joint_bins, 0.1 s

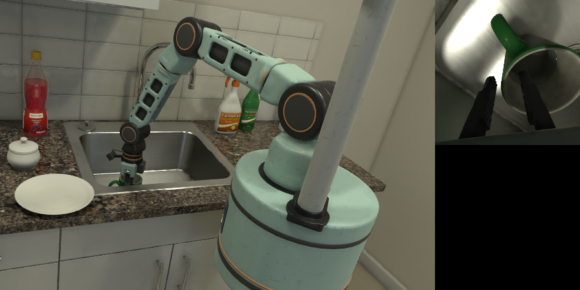R joints 28 78 9 83 -25 21 -16, 555 -206 800, 0 0 -100, 23 -97 0, 30. Torso joints 357. Camera 8 900 1585, 22 -89 -41, -93 -32 19

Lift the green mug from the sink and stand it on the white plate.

128 128 128 128 128 128 128 95 128
